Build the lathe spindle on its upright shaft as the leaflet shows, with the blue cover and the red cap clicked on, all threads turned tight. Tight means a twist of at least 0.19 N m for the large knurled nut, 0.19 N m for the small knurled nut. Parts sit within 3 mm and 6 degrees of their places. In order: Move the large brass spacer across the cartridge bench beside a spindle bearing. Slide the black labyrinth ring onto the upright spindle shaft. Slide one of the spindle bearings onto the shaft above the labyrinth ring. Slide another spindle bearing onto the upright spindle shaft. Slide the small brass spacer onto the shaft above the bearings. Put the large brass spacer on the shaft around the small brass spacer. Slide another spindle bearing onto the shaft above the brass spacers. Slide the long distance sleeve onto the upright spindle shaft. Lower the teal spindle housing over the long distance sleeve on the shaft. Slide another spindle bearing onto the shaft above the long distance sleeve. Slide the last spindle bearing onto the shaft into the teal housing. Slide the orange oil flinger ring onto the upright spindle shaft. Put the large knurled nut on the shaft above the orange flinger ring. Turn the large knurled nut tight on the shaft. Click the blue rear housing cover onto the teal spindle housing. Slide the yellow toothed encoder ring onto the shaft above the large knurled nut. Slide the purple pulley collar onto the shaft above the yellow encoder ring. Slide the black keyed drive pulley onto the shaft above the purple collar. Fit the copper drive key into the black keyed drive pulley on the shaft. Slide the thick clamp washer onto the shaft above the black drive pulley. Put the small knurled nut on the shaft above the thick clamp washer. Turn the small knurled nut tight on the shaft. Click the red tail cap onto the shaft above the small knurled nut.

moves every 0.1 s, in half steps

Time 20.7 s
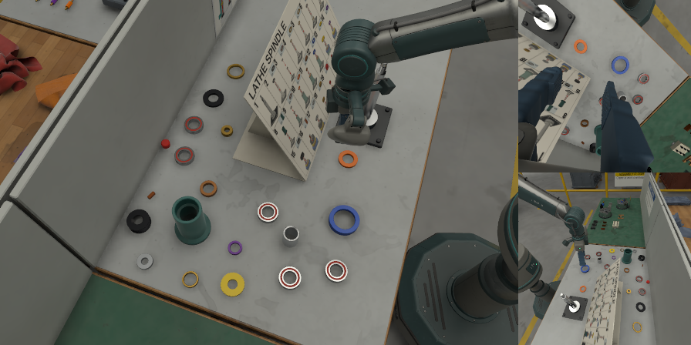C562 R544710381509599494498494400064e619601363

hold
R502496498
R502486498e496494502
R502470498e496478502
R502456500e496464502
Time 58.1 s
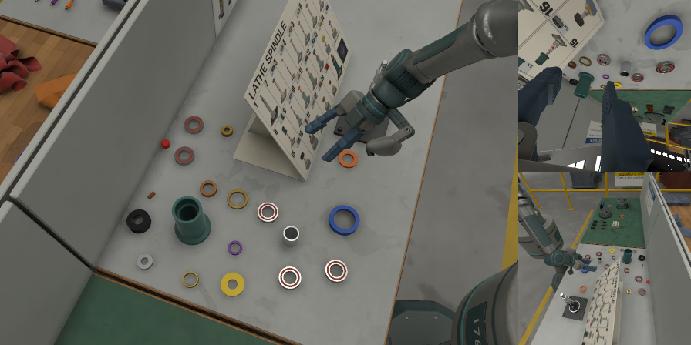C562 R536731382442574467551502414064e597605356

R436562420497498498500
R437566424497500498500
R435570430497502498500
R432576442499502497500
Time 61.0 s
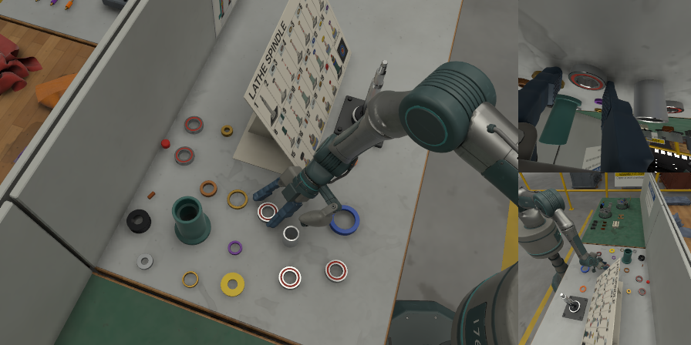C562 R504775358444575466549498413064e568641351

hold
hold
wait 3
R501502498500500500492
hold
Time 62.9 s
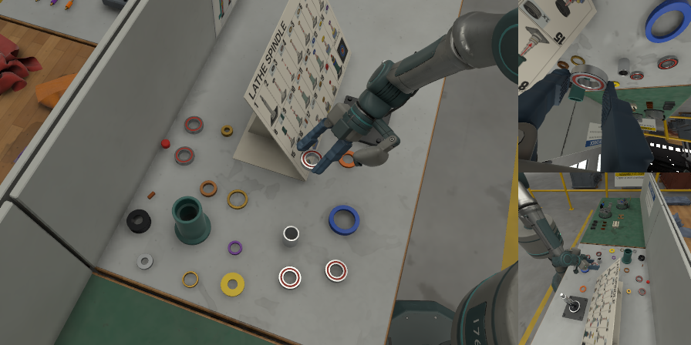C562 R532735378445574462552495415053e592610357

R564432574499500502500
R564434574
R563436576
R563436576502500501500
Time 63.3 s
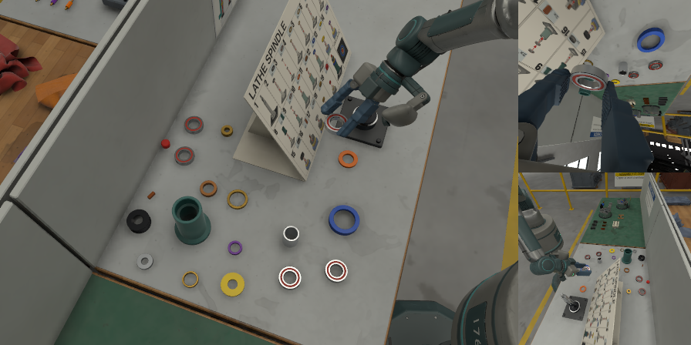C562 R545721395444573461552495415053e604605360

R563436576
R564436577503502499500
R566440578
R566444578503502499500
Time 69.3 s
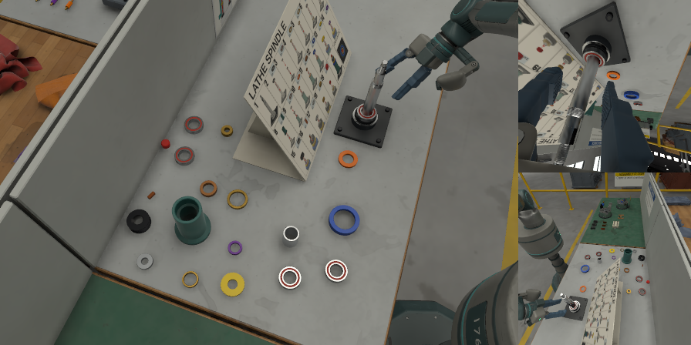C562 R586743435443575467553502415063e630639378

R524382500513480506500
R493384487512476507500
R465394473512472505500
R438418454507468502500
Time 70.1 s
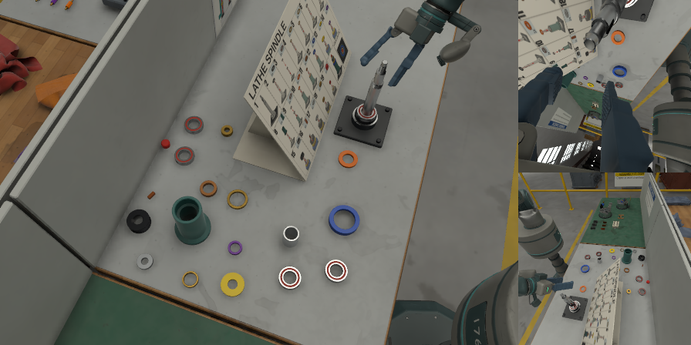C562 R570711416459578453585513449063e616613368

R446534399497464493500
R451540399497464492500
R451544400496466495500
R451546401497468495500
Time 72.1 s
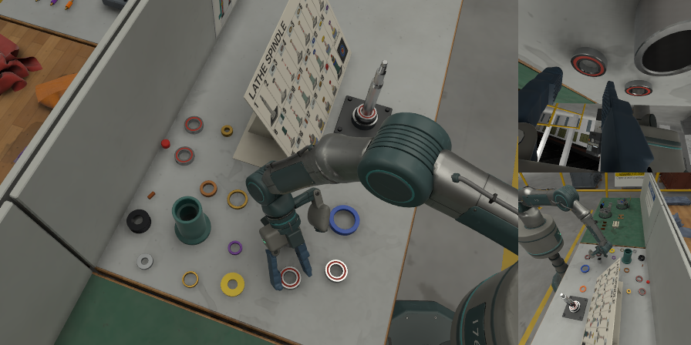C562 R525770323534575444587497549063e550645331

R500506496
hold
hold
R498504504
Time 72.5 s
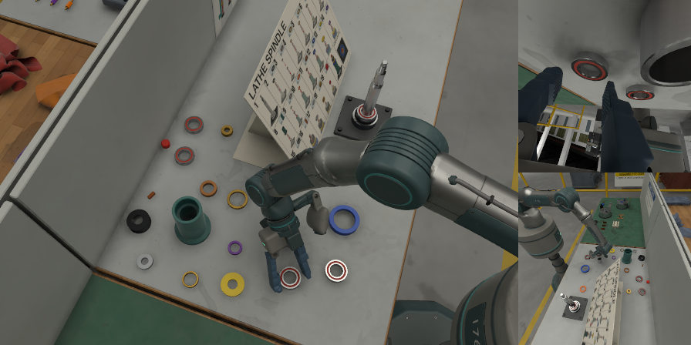C562 R525771323534575444587498549063e550646331

R496512507
R499516506
R502516501
R501510498
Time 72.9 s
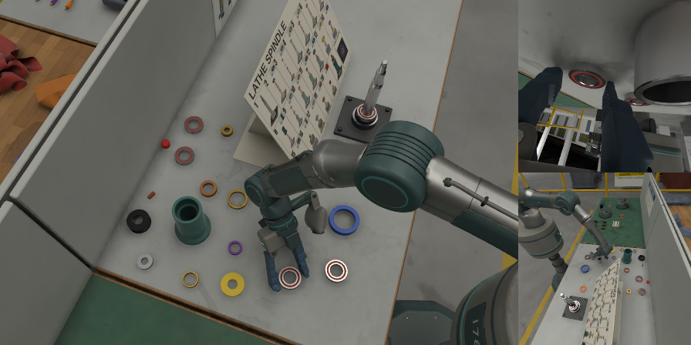C562 R524774324534575443587498549063e550650331

R502504496
hold
R501502498502500501482
hold
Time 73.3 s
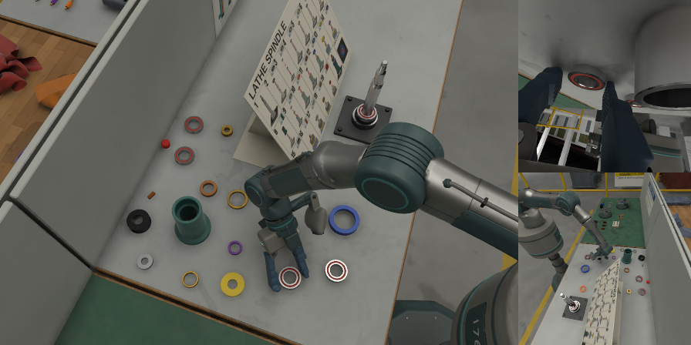C562 R524775324534575444587498549063e550651331

hold
R501502498500500500500
hold
hold
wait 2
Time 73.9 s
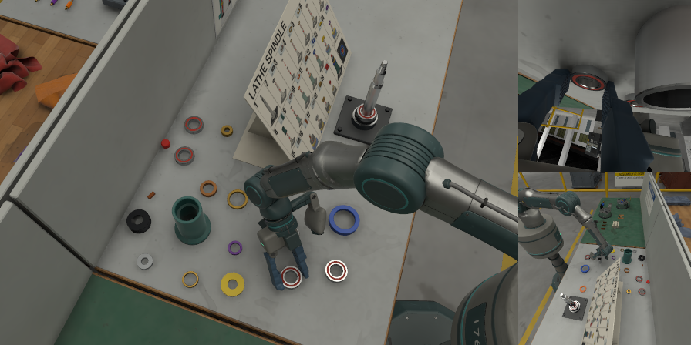C562 R524775324534575444587498550053e550651331

R501478498
R504454502500504500500
R509428514500510500500
R518416527498520499500
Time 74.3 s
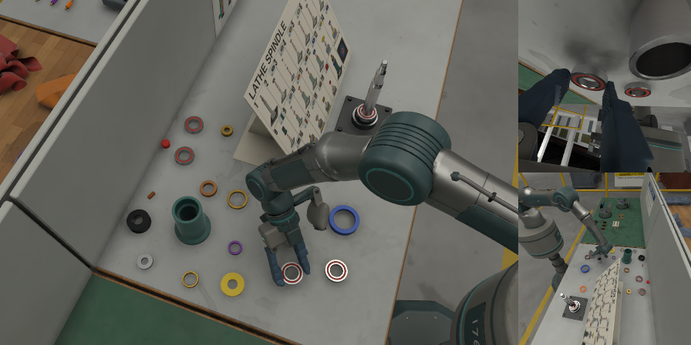C562 R525767326532575443589498546053e552642332

R525410545497530496500
R532412563497538497500
R535420577499540497500
R537428583499542498500
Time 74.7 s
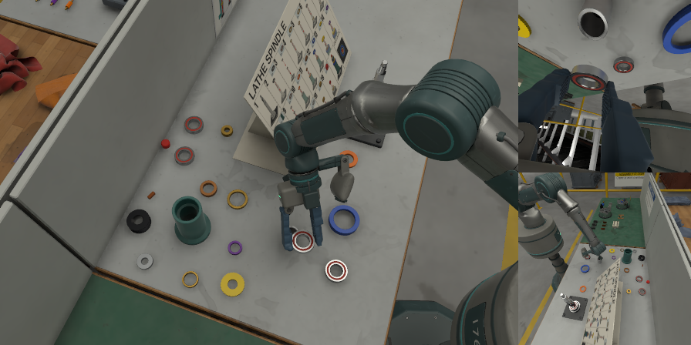C562 R530751337519574436597497525053e564626342

R539436587498542498500
R540440591500540498500
R542442591502540498500
R541444590502542498500
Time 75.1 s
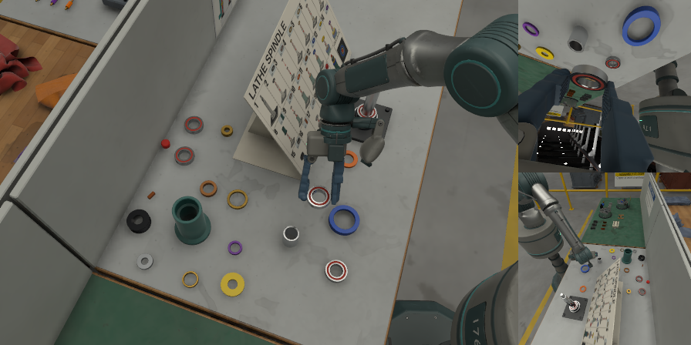C562 R538737356499574433600495493053e580617353

R541442590502542498500
R542442592502542499500
R543444593502542499500
R544444594502542499500
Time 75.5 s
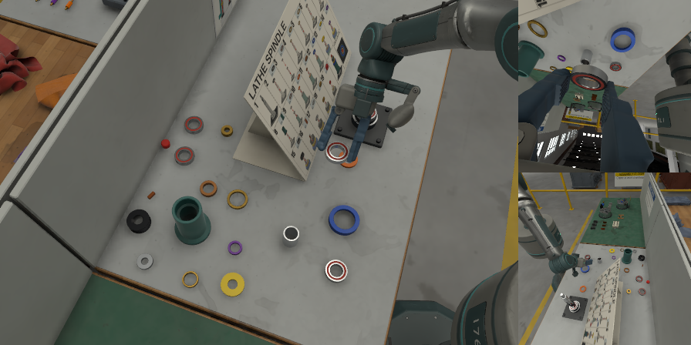C562 R548724380476575438591494458053e595610359

R544444593503542501500
R544444593503542501500
R547448593501544502500
R547448596501544501500
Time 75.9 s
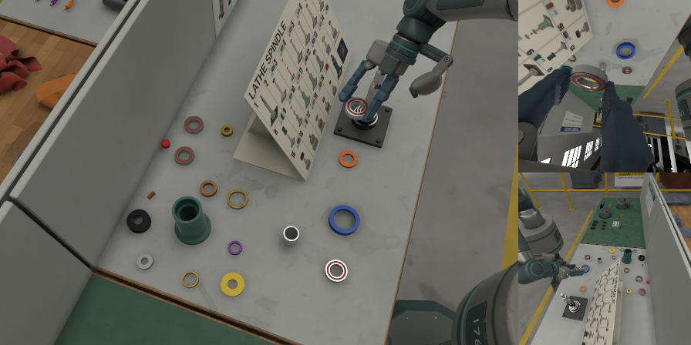C562 R558712401457575450572495431053e609606362

R550452597503544500500
R550456596503544500500
R546466587502542501500
R541482576502538501500
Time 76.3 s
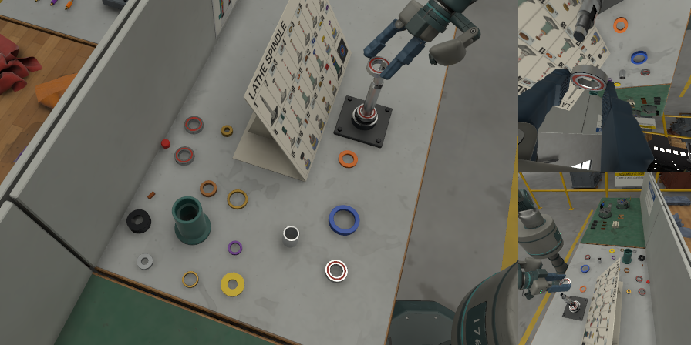C562 R567704420445576465549496413053e620605364

R530506552502526501500
R518522528502514501500
R508520509502506501500
hold
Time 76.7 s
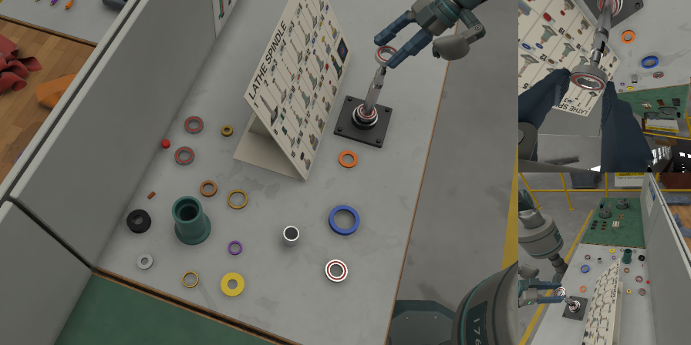C562 R573706430439576475534496406053e624608367

hold
hold
R502514499
R502532499
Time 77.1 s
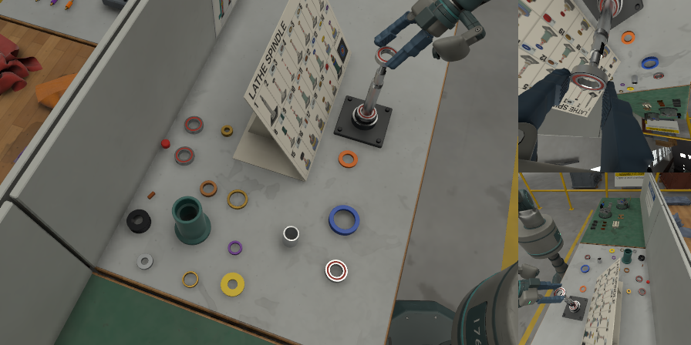C562 R573708430439576476534497406053e624608367

R503550497
R503556497
R503556497
R503550497
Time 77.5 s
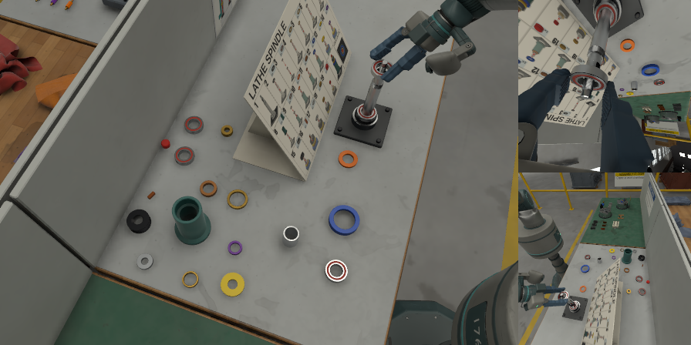C562 R573720430439576475534496406053e623616370

R503540497
R503530497
R503524497
R502522499
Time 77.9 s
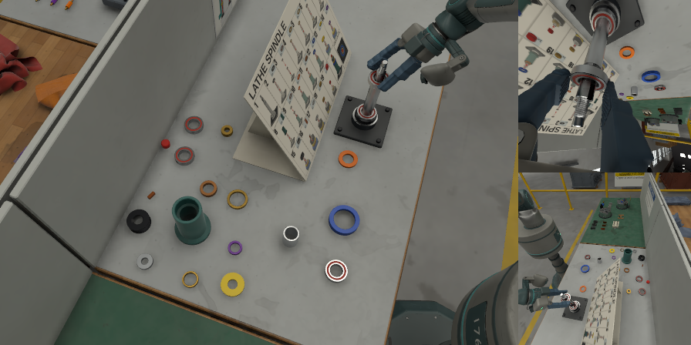C562 R573728430439576475534497406053e623621372

R501528498
R503536497
R503546497
R503558497
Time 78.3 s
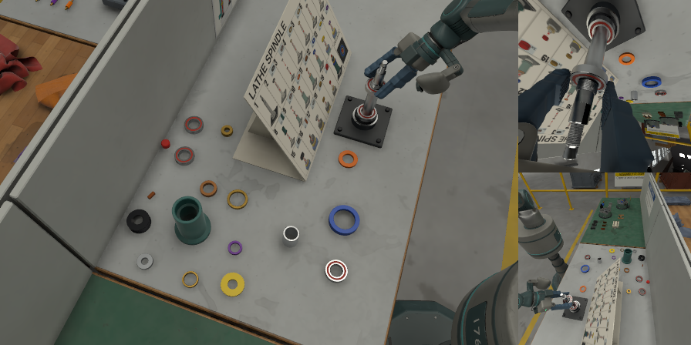C562 R573737430439576475534497406053e623627375

R503568497
R503570497
R503564497
R503552497
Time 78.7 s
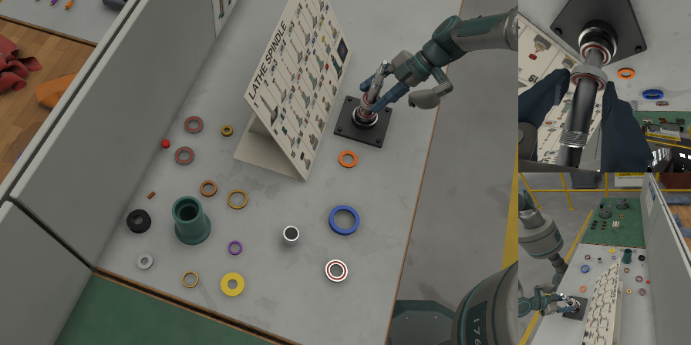C562 R573752430439575475534497406053e622639377

R504540495
R504528495
R504518495
R504512495500500500510
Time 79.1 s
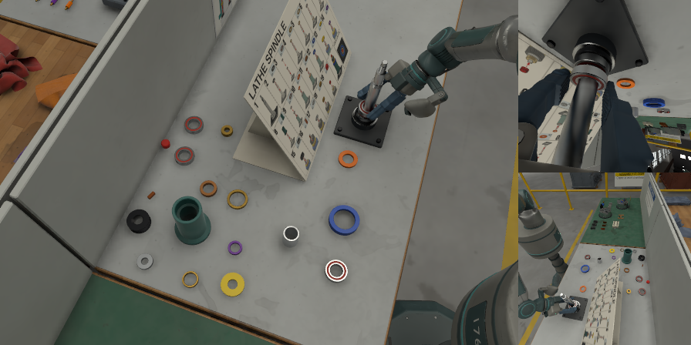C562 R573760430439576476534497406053e622645378

hold
hold
hold
R501496498
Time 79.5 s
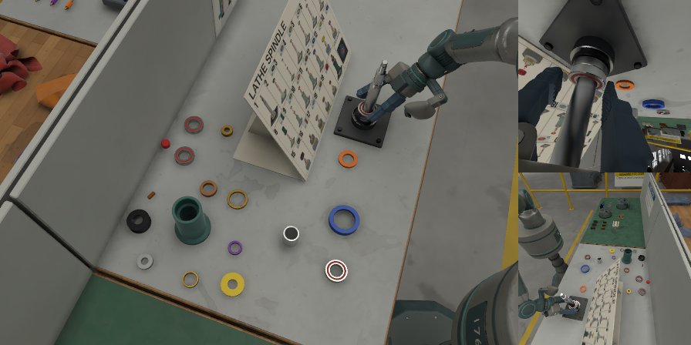C562 R573761430439576476534497406063e622646378

R501496496
R502496494
R504496495
hold
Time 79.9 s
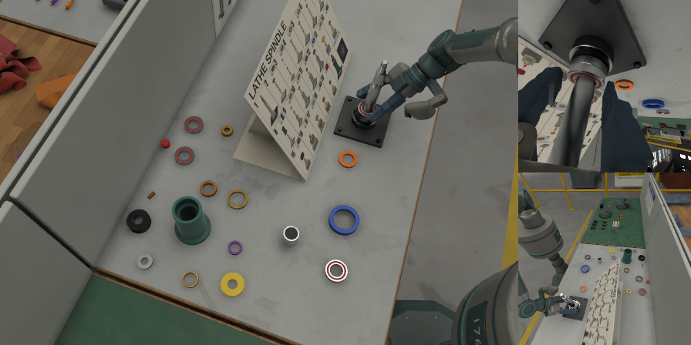C562 R573761429439576476534497406063e622645378

hold
hold
R514478502
R529458507501502498500
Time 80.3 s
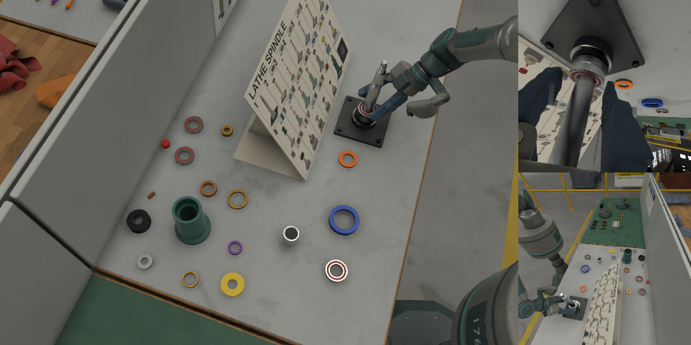C562 R574759430439576476534497406063e623644378

R551448505499506498500
R567452493497510497500
R567474458495516495500
R548496419492518492500
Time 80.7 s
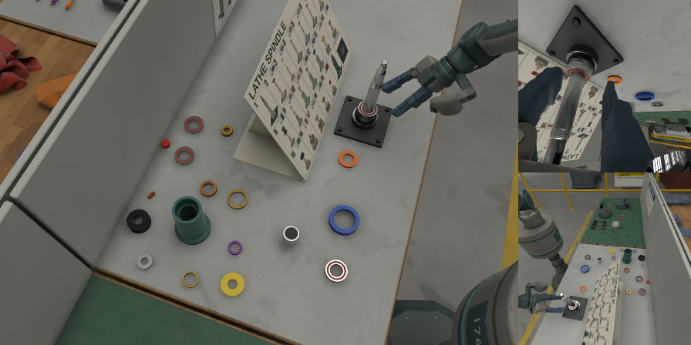C562 R588751425440577480524494403063e630631377

R503504395491512492500
R461502390491502495500
R433500394490496495500
R422500403492494495500
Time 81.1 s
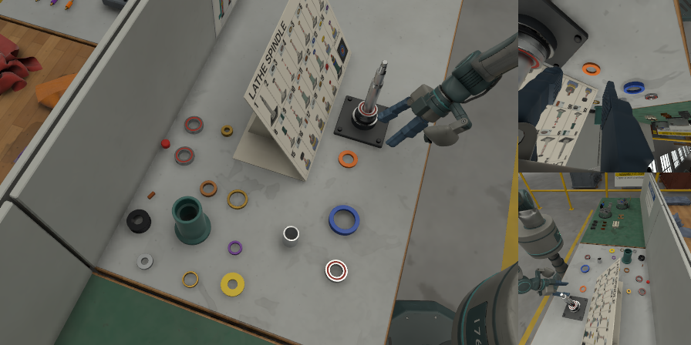C562 R579752402442578477521487403063e625620372

R415500409494494498500
R410500415494494498500
R408500419494494498500
R406500423496496498500
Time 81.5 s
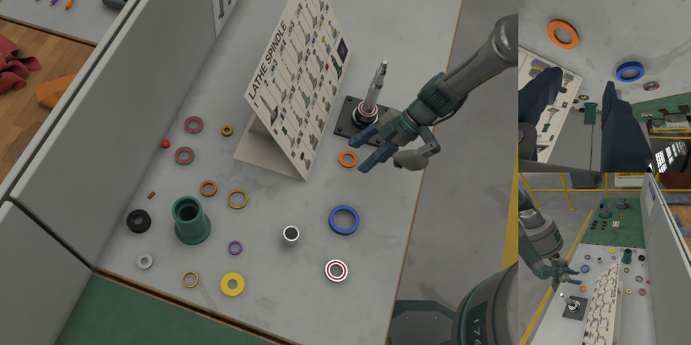C562 R559753384445579471524482405063e609616367

R406500423498496498500
R404500425498494500485
R404502425498496500500
R405502426498496500500
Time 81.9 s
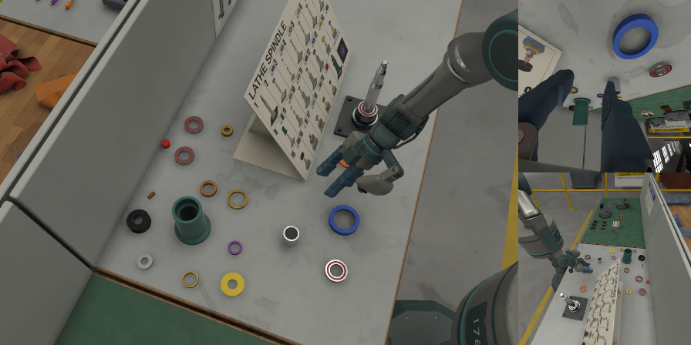C562 R537754368448579468527480406048e591615359

R405502426
R405502425500496502500
R405504423500496502500
R406506424500496502500
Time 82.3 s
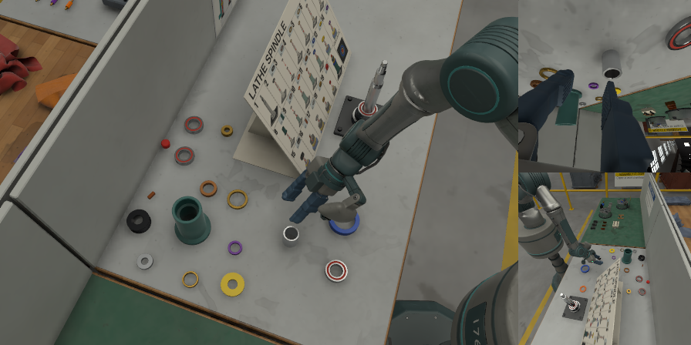C562 R516755351449579467530480407048e575617349

R407508423
R407510422502498504500
R407512424502496504500
R406514425502498504500
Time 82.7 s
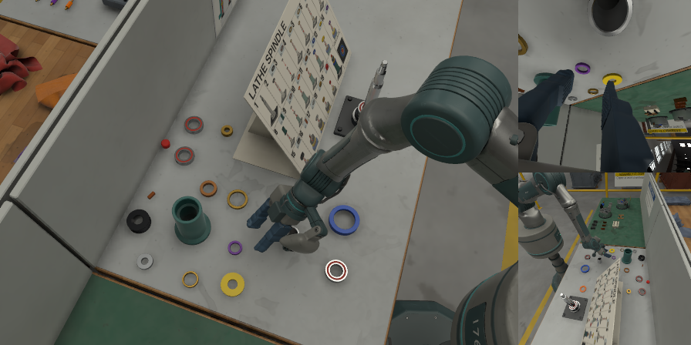C562 R495758335449579466533481407048e561621336

R404516429503500504500
R402518433503500506500
R398520439503500507500
R396520448505500509500
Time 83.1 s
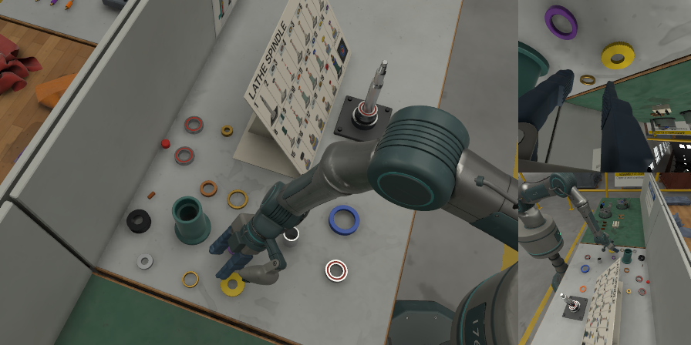C562 R472763321446578467534484407048e550629323

R403522462507502509500
R417526474505502509500
R444532486503502507500
R469532492503502505500
